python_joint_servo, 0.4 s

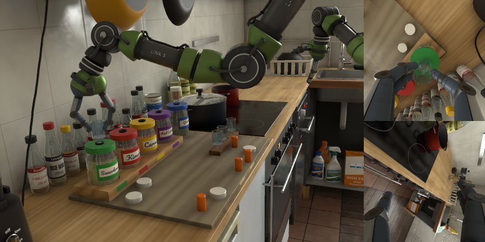R joints 38 -21 142 0 -111 -2, 352 -422 230, 61 -45 -65, 53 -38 76, 126, tips 0 -75 146, 12 74 147, -12 74 147. L joints 26 28 83 -13 -75 -160, 611 502 194, -3 -4 -100, 69 72 -5, 26, tips 0 21 143, 12 -22 146, -12 -22 146. Torso joints 816. Base. Camera -113 1100 460, 57 -77 -28, -81 -58 -6
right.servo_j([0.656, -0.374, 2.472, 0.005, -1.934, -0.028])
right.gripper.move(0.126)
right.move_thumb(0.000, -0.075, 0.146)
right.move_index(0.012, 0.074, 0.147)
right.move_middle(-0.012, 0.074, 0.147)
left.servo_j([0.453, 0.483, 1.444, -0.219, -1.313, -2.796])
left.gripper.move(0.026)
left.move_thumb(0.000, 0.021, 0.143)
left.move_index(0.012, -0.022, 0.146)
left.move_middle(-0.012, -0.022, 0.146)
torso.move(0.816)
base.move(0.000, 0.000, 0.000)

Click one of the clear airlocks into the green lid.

right.servo_j([0.656, -0.374, 2.470, 0.005, -1.931, -0.028])
left.servo_j([0.453, 0.481, 1.436, -0.221, -1.301, -2.793])
left.gripper.move(0.028)
left.move_thumb(0.000, 0.022, 0.143)
left.move_index(0.012, -0.024, 0.146)
left.move_middle(-0.012, -0.024, 0.146)
